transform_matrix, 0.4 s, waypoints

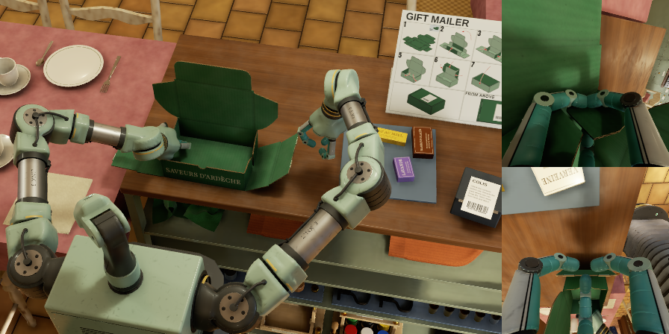R 584 -306 140, 1 17 -98, -85 51 9, 20, tips 0 -18 133, 15 8 132, -15 9 133. L 627 110 14, 65 -3 -76, 67 48 56, 0, tips 0 8 132, 5 0 132, -11 -3 132. Base. Camera -580 -411 1555, 60 15 -79, 21 -98 -3
right matrix: -0.521 -0.853 0.006 0.584 -0.840 0.514 0.174 -0.306 -0.152 0.086 -0.985 0.140; gripper: 0.020; thumb: 0.000 -0.018 0.133; index: 0.015 0.008 0.132; middle: -0.015 0.009 0.133
left matrix: -0.344 0.675 0.653 0.627 0.877 0.479 -0.032 0.110 -0.334 0.562 -0.757 0.014; gripper: 0.000; thumb: 0.000 0.008 0.132; index: 0.005 0.000 0.132; middle: -0.011 -0.003 0.132
base: 0.000 0.000 0.000

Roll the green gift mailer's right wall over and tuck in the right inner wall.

right matrix: -0.522 -0.853 0.004 0.587 -0.840 0.514 0.174 -0.322 -0.151 0.087 -0.985 0.092; gripper: 0.062; thumb: 0.000 -0.038 0.141; index: 0.035 0.020 0.143; middle: -0.035 0.021 0.144
left matrix: -0.331 0.666 0.669 0.627 0.876 0.480 -0.044 0.109 -0.351 0.571 -0.742 0.002; gripper: 0.007; thumb: 0.000 -0.006 0.121; index: -0.014 0.008 0.113; middle: 0.011 0.006 0.113
